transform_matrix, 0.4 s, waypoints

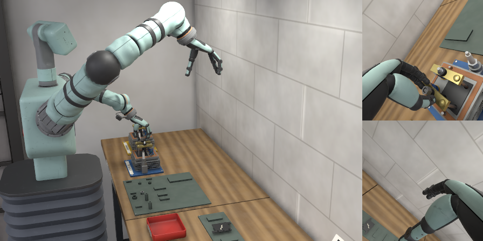R 485 -283 1464, 0 0 -100, 100 0 0, 81, tips 13 -10 103, 18 89 104, 3 90 105. L 376 389 1021, -1 0 -100, -96 28 1, 21, tips 13 -23 105, 20 -56 106, 6 -56 105. Base. Camera 86 -1639 1756, 22 93 -30, 97 -24 -3
right matrix: 0.000 1.000 0.000 0.485 1.000 0.000 0.001 -0.283 0.001 0.000 -1.000 1.464; gripper: 0.081; thumb: 0.013 -0.010 0.103; index: 0.018 0.089 0.104; middle: 0.003 0.090 0.105
left matrix: -0.277 -0.961 -0.011 0.376 -0.961 0.277 0.002 0.389 0.001 0.011 -1.000 1.021; gripper: 0.021; thumb: 0.013 -0.023 0.105; index: 0.020 -0.056 0.106; middle: 0.006 -0.056 0.105
base: 0.000 0.000 0.000

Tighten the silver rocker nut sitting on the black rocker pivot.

right matrix: 0.000 1.000 0.001 0.484 1.000 0.000 0.001 -0.282 0.001 0.001 -1.000 1.465
left matrix: 0.136 -0.991 0.004 0.378 -0.991 -0.136 -0.004 0.391 0.004 -0.003 -1.000 1.023; thumb: 0.013 -0.022 0.105; middle: 0.005 -0.057 0.106
